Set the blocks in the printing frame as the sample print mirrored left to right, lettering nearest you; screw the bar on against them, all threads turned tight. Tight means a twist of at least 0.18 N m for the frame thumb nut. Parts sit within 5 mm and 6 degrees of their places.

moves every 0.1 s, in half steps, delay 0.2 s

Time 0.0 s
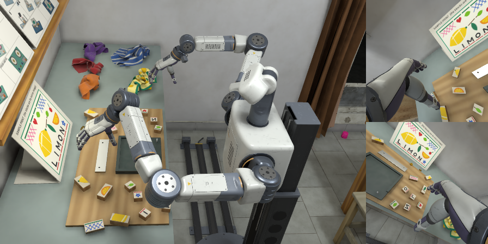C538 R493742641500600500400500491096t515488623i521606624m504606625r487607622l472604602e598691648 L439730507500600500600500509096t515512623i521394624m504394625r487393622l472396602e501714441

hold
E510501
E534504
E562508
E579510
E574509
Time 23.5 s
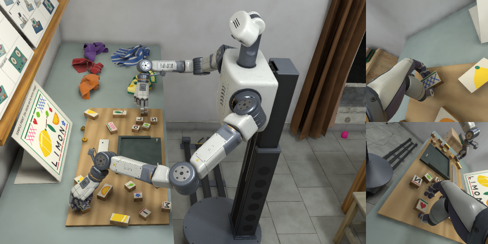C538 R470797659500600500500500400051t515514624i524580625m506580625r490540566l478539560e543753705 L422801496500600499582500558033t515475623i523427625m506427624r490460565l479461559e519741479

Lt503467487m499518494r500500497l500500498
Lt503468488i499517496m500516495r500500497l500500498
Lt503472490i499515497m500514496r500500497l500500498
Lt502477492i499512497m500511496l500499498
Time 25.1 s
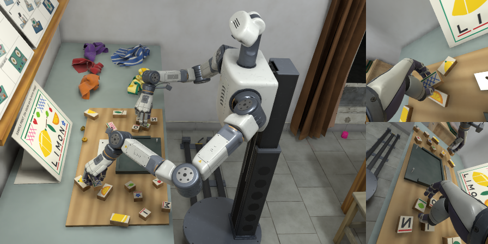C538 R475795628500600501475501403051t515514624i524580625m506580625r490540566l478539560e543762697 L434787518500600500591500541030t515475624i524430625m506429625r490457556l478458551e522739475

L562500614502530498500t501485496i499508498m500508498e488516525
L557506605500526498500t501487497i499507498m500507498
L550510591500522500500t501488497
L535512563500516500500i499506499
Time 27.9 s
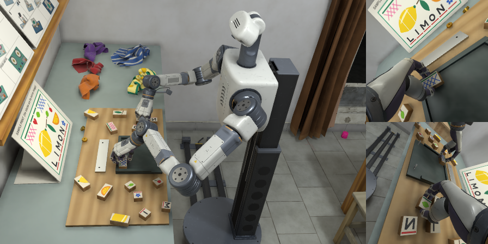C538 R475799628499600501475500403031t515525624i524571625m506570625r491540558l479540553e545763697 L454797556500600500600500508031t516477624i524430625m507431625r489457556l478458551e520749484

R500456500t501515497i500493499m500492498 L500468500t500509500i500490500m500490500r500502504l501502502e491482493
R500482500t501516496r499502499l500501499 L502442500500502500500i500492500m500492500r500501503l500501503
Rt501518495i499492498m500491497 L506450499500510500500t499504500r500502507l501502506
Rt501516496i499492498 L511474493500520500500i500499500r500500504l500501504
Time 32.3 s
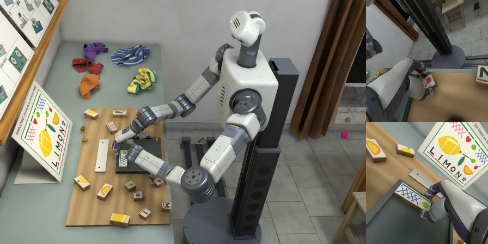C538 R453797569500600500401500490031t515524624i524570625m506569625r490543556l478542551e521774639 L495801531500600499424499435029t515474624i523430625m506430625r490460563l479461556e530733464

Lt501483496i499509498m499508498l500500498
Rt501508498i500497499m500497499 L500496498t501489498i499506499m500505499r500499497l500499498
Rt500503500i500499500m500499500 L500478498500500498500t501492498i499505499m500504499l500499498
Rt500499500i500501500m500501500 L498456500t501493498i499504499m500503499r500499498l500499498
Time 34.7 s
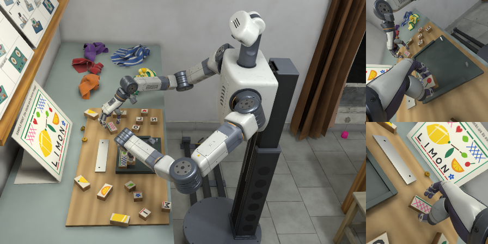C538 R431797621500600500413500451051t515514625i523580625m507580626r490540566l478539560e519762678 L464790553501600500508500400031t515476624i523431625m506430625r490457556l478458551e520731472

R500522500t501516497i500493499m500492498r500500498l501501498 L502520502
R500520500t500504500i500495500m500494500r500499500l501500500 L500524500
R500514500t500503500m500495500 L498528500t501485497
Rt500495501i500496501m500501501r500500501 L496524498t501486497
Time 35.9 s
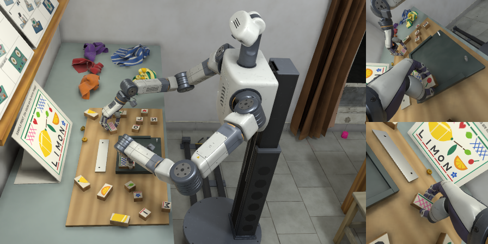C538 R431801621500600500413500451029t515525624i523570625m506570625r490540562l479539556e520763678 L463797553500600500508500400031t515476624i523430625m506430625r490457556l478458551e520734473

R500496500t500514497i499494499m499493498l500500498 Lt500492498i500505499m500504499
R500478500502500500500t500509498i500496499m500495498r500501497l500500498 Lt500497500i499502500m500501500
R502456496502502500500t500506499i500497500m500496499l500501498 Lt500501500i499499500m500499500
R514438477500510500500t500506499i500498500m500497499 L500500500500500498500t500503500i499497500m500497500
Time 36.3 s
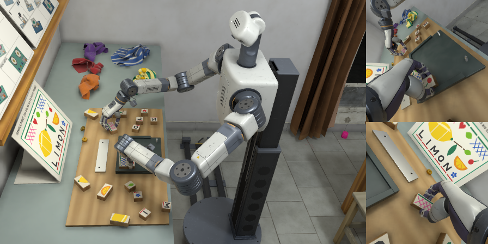C538 R431800621500600500413500451031t515524624i523570625m506570625r490540559l479540553e520763678 L463797553500600500508500400031t516476624i524430626m507430625r490457556l478458551e520734473

R528436456500518500500t500508498i499496499m500496499r499501499l500501499 L500496500t500505500i500495500m500495500
R546456430500528500500l500501499 L500468498500498500500t499510500i500490500m500490500r500502503l500501502
R562484411500534500500r500501499 L500444498500496500500t499508500i501493500m500493500r500501503l501502505
R569504404500538500500t501512497i500494499m500494498r500501499 L501450494500488500500t500505500r500502506l500501504e504472482
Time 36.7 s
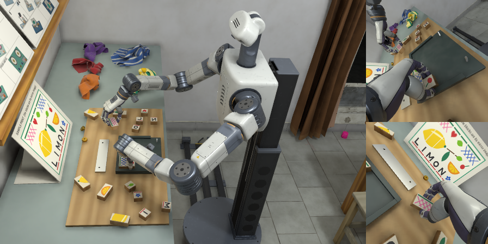C538 R435788615500600500409500459032t515524624i523570625m506570625r490541557l478541552e518763677 L463796553501600500508500400039t516480625i523426626m507426625r490457556l478458551e520734474

R567510405500538500500t501517496i500492498m499492497r500502499 L503472490500478500500r500501503e510478479
R553512424502530500500t501518495i499491498m499491497 L502492482500462500500r500500502l501501503e523484472
R532508451502518500500 L502498478500448500500r500500502
R516504477500510500500 L502500472500436500500l501501503
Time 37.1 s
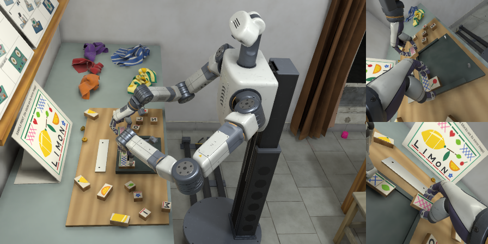C538 R449789596500600500401500485031t515524624i524570625m506570625r490543556l478541551e520770663 L463788551500600500520500402052t515487625i524420626m507420625r490459561l478460556e521729470

L505500470500426500500t500499500r500500502
R500500500500500498500 L505500466500422500500r500500502l500500502
L503500466500420500500r500500502
L501502464500418500500
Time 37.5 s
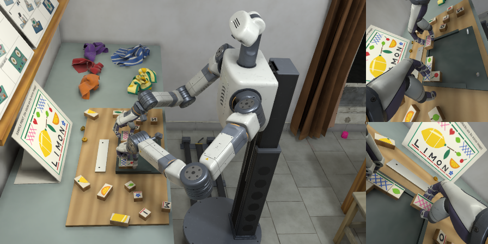C538 R452790591499600500400500491030t515524624i523570625m506570625r490543556l478541551e521773657 L464788545500600500562500422052t515487625i524420626m507420625r490459564l479461559e528727463

Rt502518496m500491497 L501500466500420500500r500501501
L503500466500420500500
L503500466500420500500
L501500466498420500500
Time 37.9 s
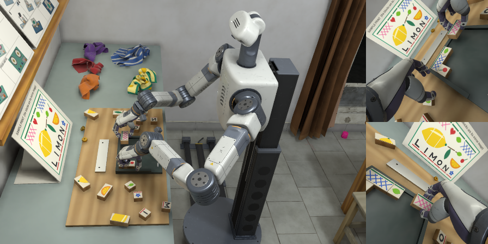C538 R452790591500600501400500491030t515524624i523570625m506570625r490543556l478541551e521773657 L465788537501600500595500469051t515486625i524420626m507420625r490459566l478461560e534731461

Rt501516496i499492498 L501500466498420500500e480524524
Rt501515497m500492498 L503500468498420500500e475522528
Rt501514497i500493499m500493498 L503502468498426500500e475522530
L502502472500434498500e479522528
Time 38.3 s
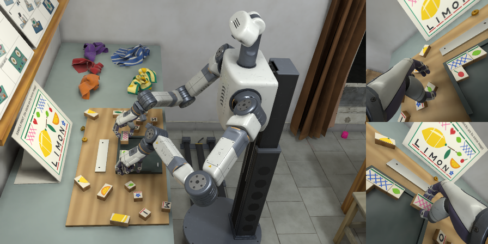C538 R452790591500600501400500491030t515524624i523570625m506570625r490543556l478541551e521773657 L465788530500600501597500525051t515486625i524420626m507420625r490460566l478461560e533736464

Rt501513497i500494499 L502506476500444498500e482520526
Rt501512497m500494498 L501520484498462498500
Rt500510498i499496499m500495499 L501536490498476500500
Rt500509498 L500542496
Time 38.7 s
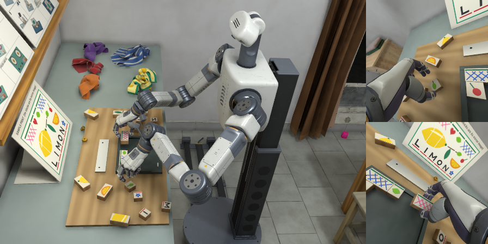C538 R452790591500600501400500491031t515524624i524570625m507570625r490543556l478541551e521773657 L466788525500600501576500564051t515486625i524420626m507420625r490460566l478461560e529741469

L500536500500496500500
Rt501509498 L500520500
hold
Rt501510498
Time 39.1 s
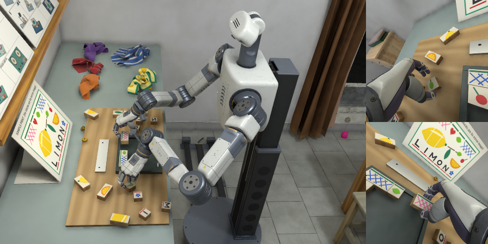C538 R452790591500600501400500491031t515524624i523570625m507570625r490543556l478541551e521773657 L466796524500600500571500570051t515486625i524420626m507420625r490460566l478461560e529745471

Rt501511498i500495499m499494498
R500502500t501512498 L500502500t500494500i500506500m500506500
R502506500 L502512500500502500500t500496500i500502500m500502500
R502512502498502502500i499495499 L502522500t501484497i499508499m500508498r500500498l501499498
R500518502t501511498 L502530500t499495500i500506500m500505500r500500501l501500500
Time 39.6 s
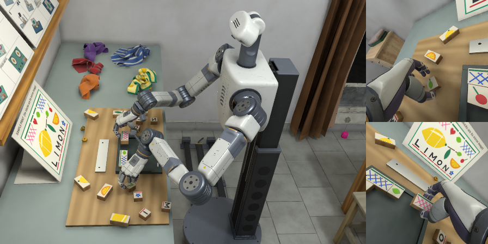C538 R452790591500600501400500491031t515524624i524570625m506570625r490543556l478541551e521773657 L466796524500600500571500570049t515485625i524421626m507421625r490460566l478461560e530745472

R500524500t501509498i499496499m500495498 L500530500t499497500r500500501
R500528500 L500522500i500501500m500500501l500500501
R498524502t500508498 L500508500t501485496i499507498m499506498r500500498l500500499
R496514504t500509498 Lt503471490i498514496m499513495r500500497l500500497
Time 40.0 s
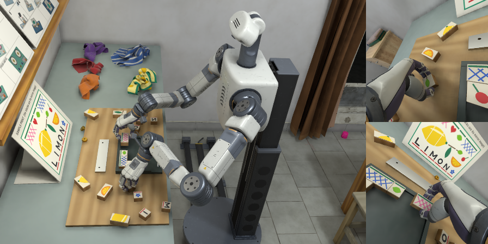C538 R452793592499600500400499492031t515524625i523570625m506570625r490543556l478541551e523774657 L466802524500600500572500570034t515477624i524428626m507428625r490460566l479461559e531747472

R494506503t500512497i500495499m500495498 Lt504468488i498516495m499515494l501500497
R496504504t501515497i500494499m500493498 L500500500t503469489i498518495m500516494r500500497
Rt501516497i500493499 Lt503472490m500515495r500500497l501499497
Rt501517496 Lt502473491i499516496m500514496
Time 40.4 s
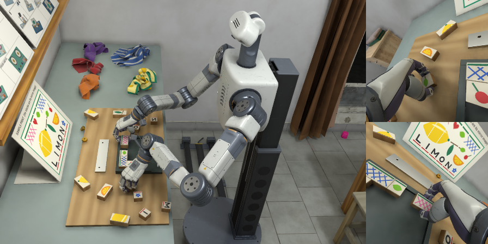C538 R451797592500600500400499492031t515523624i523570625m506569625r490543556l478541551e524774658 L466803524500600500572500570030t515474623i523429625m506429625r490460564l479461557e531747472

Rt501516496 Lt502476492i499513497m499512496r500500497l500500498
Rt500513497i499495499m500494498 Lt502480494i499511498m499509497r500499497l500500498
Rt500511498i499497499m500495499 Lt502483496i499509498m499508498l500500498
Rt500508498i499498499m500497499 L500496500t501487497i499507498m500506498r500499497l500499498
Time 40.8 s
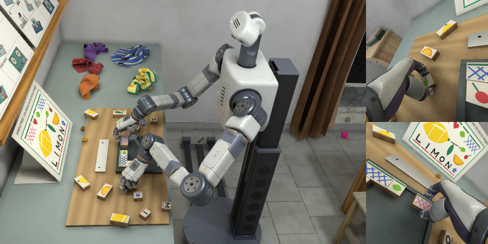C538 R451797592500600500400500492031t515524624i524569625m507569625r490543556l478541551e524774658 L466803524500600500572500570030t515474624i524430625m506429625r490460560l479460555e531747472

Rt500503500i500499500m500499500 L500480500t501489498i499506499m500505499l500499498
R498502502502500498500t500499500i501501500m500501500 L498458500498500500500t501490498r500499498e488480495
R498500502t500497500i501503500m500503500 L498438502498502500500t501489498l500499499
R500494500t500496500i500505500m500505500 L500430504500506498500t501488497r500498499
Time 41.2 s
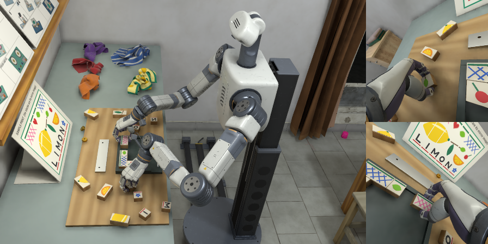C538 R451797592500600500400499492032t515523624i523570625m507570625r490543556l478541551e524774658 L466802524500600500572500570031t515475624i524430625m506429625r490459557l478460552e531747472

R502468502500498500500t500491500i500510500m500509500r500498503l500500503 L499446512500514498500
R503444510500492500500t500493500r500499503l500499503 L498470520500526500500t501489497
R509450537500478500500i500505500r500498507l501498506 L497490530500544500500
R518474566500460500500t500499500r500500504 L497496540500560500500t501488497i499507498m500506498e506480482
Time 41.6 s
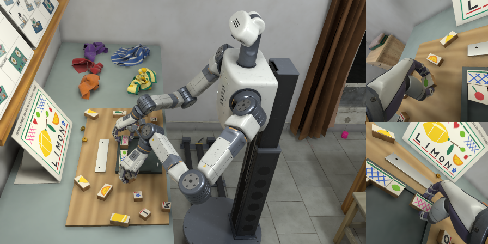C538 R451795593500600501400501491042t515518625i524575625m507575625r490543557l478541552e523774658 L466789525501600500575500566031t515475624i523430625m506429625r490457556l478459551e528742471

R528492597498440498500r500500504l500500503 L498500550500572500500t501485497i499508498m500507498e506476480
R532498615498426498500r500500502l500500502 L497500556500578500500t501484496i499509498m500508497
R535498626498420500500r500500502l500500502 L497500556502580500500t501482495
R537498628498418500500 L497500554502582498500
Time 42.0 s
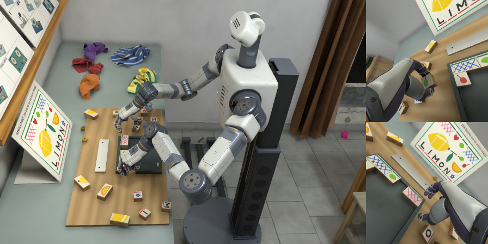C538 R454788605501600501406501465052t515513625i524580625m507580625r490541563l479540557e525769674 L465788533501600499595500532031t515475624i523430625m506429625r490457556l478459551e529738468

R537500626500418498500r500499501 L495500552502582498500t501483496
R533500627500418498500r500499501 L495500554502580500500e484474501
R531500625498420498500 L495502556502580500500
R530502617496426498500 L495502556502580500500
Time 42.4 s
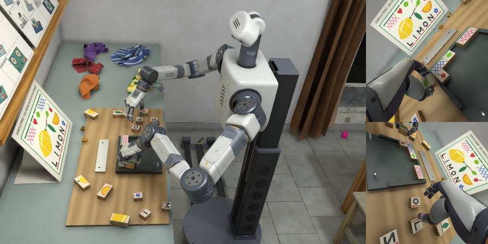C538 R462788631500600501441501419052t515513625i524580625m507580625r490541565l478539559e536753702 L465788544501600499597499474030t514475624i523430625m506429625r490457556l478459551e529734465

R526518595498440498500r500500501 L495500556502580500500t501485496i500508498m500507498
R518536570498456500500 L495500556502582500500
R511544537500476498500 L495500552502578500500t501486496m500506498
R505538514500490498500 L496500546500570500500i499507498
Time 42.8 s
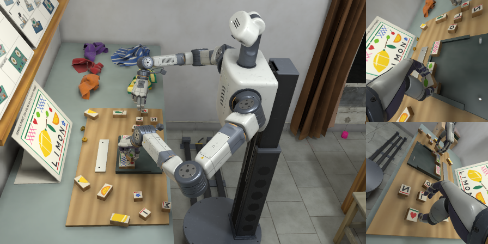C538 R468789654500600500489500401052t515513625i524580625m507580625r490540566l478539559e541742712 L464788556500600499566499425030t514475624i524430625m506429625r490457556l478459551e523729468

R502524502 L497504538500556500500t502486497
L498508528502542500500t502484496i499508498m499507498
L501510516502526498500t502481495i499509498m499509497
L501510506500512500500t502480495i499510498
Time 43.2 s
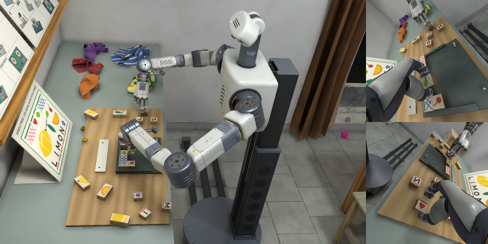C538 R469796659500600500500500400052t515513625i524580625m507580625r490540566l478539559e541744711 L463788566500600499522499403031t514475624i524430625m507429625r490457556l478459551e514729477

L500506502t502479494m500510497
hold
L500500500500500500500t502481495
Lm499509498
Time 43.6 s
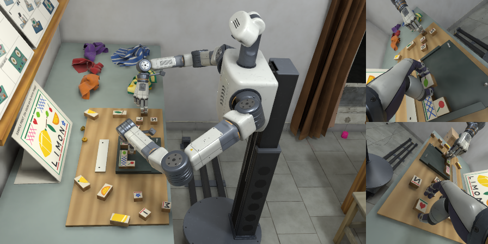C538 R470796659501600500500500400052t515513625i524580625m507580625r490540566l478539559e541744711 L463790568500600500511500401030t515475624i524430625m506429625r490457556l478459551e512731481

Lt502483496i498509498m499508498
L500506500t502484496
L500512500t502485496i499508498m500507497
L500520500t502486497m500507498
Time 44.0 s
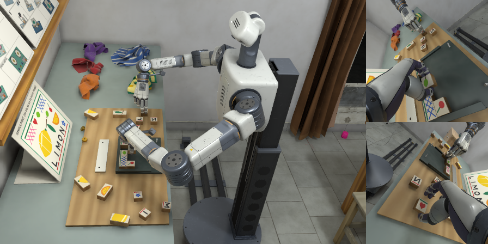C538 R470796659501600500500500400052t515513625i524580625m507580625r490540566l478539559e541744711 L463790568500600500511500401030t515475624i524430625m506429625r490457556l478459551e512731481

L500528500m500506498
L500532500
L500530500
L498522500
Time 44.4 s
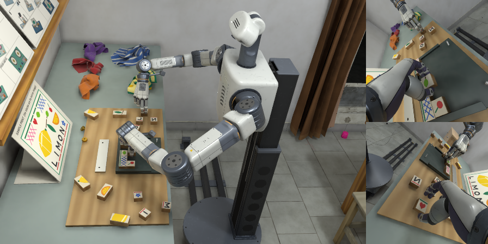C538 R470796659501600500500500400052t515513625i524580625m507580625r490540566l478539559e541744711 L463794568500600500511500401031t515476624i524430625m506430625r490457556l478459551e513733481

L496516500
L496508500
L498504500
Le498494500
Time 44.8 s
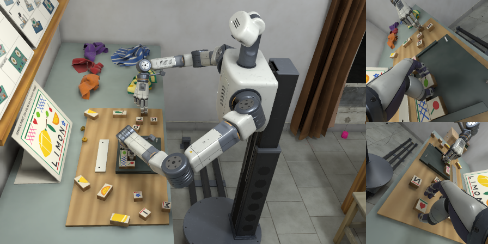C538 R470796659501600500500500400052t515513625i524580625m507580625r490540566l478539559e541744711 L462799568500600500511500401031t515476624i524430625m506430625r490457556l478459551e513735483

hold
hold
hold
hold
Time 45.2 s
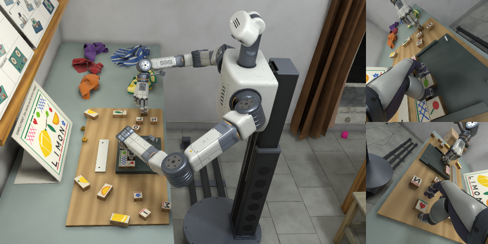C538 R470796659501600500500500400052t515513625i524580625m507580625r490540566l478539559e541744711 L462799568500600500511500401031t515476624i524430625m506430625r490457556l478459551e513735483

R502508500t500512500i500489500m499489500 Lt500492498i499504499m500503499
R502518500500500502500t500510499i499495500m499496499r500500499 L500500502498502500500t501500500i500501500m500501500
R500524500t500504500i500496500m500497500r500499500 L501496506490504499500t500502500i500498500m500498500
R498522502t500502500i500498500m500498500r500499500 L501490510478504498500t500504500i500496500m500496500
R500514502t501514496i499491498m500491498r500500499l501500499 L501482514458504496500t500507500i500492500m500492500r500501502l500501501
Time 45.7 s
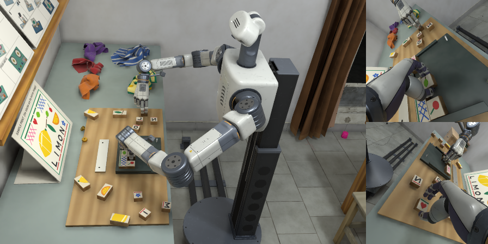C538 R470798659500600500500500400037t515521625i524573626m506573625r490540566l478539559e542744711 L462799568500600499510499401032t515476624i524430625m507429625r490457556l478459551e513735483

Rt500504500i500495500m500496500r500501500l501500500 L499476512446502495500t500507500m500494500r500503503l501503503
Rt500510498i499495499m500496499r500501499 L500482498460500497500t500504500i500496500r500502506l501502505
R500500500t501522494i499489498m500490497r500500497l500500498 L500490480482498498500i500499500r500501504
Rt503532488i498484495m499485494 L501498462l500500502
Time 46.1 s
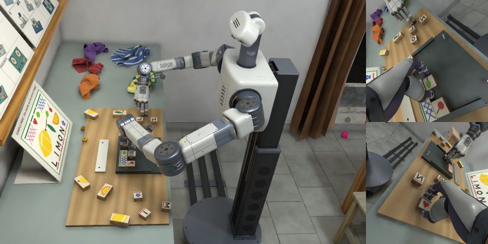C538 R470801659500600500500500400032t516524624i524571625m506571625r490540565l479540559e542746710 L462796569502596474507474404045t515483624i524423625m507423625r490458557l478460552e504727492

Rt503527490i499485496m499487495r500500497 L502500458r499499504l500499503e513490469
Rt503525492m499487496r500500497l501500498 L503502466
Rt502523493i499487497m500488496l501501498 L502500476r500500502
Rt502521494i498488497m500489497r500500497l501501498 L501500488r500500501l500500501
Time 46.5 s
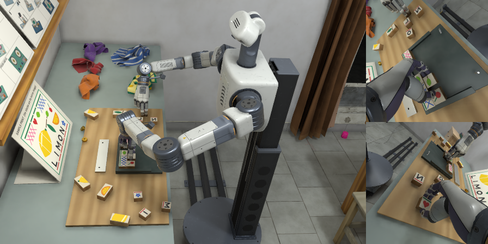C538 R470801659500600500500500400030t515526624i524570625m506570625r490540563l479540557e542746710 L463795563503594466508466406047t515484624i524422625m507422625r490459562l478461556e504724490

Rt502517496i499490498m500492498r500500497l500500498 Lr500501501
Rt501514496i499492498m500493498l500500498
Rt501513497i499493498m500494498r500501497l500500498 Li500502500m500502500r500501501l501501501
R500498500t501511498i499494499m500495499l500501498 L500498498t500502500i499500500m499500500
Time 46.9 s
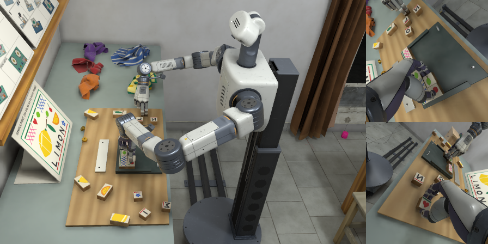C538 R470801659500600500500500400030t515525624i524570625m506570625r490540560l479540554e542746710 L463795560503594466508466406048t515484624i524421625m507421625r490459565l478460559e505724488

R500478500t501512498m499494499 L504488500
R500456498t502515497i499492499m499493498r499501499l500501499 L506476501500498502500
R497438488500506500500l500501499 L499466490506490503500
R494436473500514498500t502513497i499493499m500494498r499502499 L487464469514478503500i501500500
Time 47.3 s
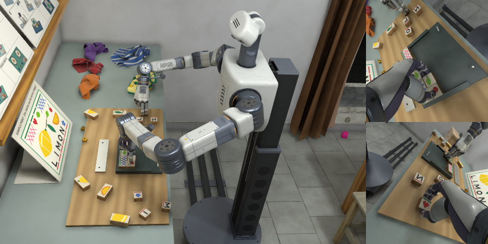C538 R470800659500600500500500400031t515524624i524570625m506571625r490541557l479541552e542745710 L463794560503594466508466406050t515485624i523420625m506420625r490460566l479461560e505723487

R489456443500530498500t501511498i500494499m500495499 L468476433524456506500m501500500
R482482412500546500500t501509498i500495499m500496499 L453492399529436509500
R478500386502560500500t500508498 L446500383531426513500e580506413
R475502371502568500500t500507499i499496499m500497499 L446500381529422517500e579498423
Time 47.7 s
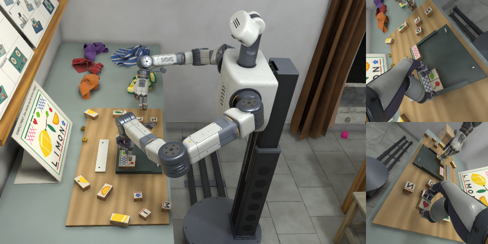C538 R468788654500600500489500401031t516524624i524570626m506570625r490543556l478542551e541742711 L460788554505597475525475406051t515486624i524420625m506420625r490460566l479461560e511722479

R474502363500572500500t500507499r500500501l500499501e462570430 L446498385519420516500e567498442
R472500363498574502500e456580406 L445502391511422513500e549500462
R472500365500574502500t501509498i500496499e450582385 L450518405503432506500
R470500365500574502500e446578363 L460538424502446502500
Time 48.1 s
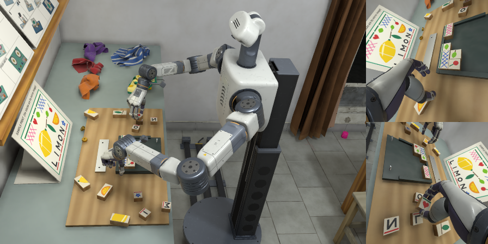C538 R463788628501600501446502416032t515524625i523570626m506570625r490543556l478542551e535753702 L449788530503600497573496432051t515486624i524420625m507420625r490460566l479461560e526723463

R472502365500574502500 L478542456500468502500
R473502367500572500500t501509498m500496499r500500499l501501499 L492538481
R478504384502564500500t501511498i499494499m500495498 L498520498498498500500
R482508404502552500500m500494498
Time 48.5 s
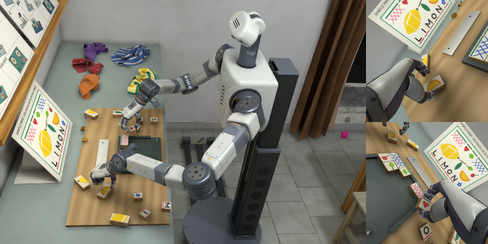C538 R457788600501600500411500455031t515524624i524570625m506571625r490543557l478541552e524768675 L441793514500600500593500464051t515486624i524420625m507420625r490460566l479461560e530725461

R489512439502534502500t501512497 L500500502
R495510469502518502500
R499506490
Rt501511498
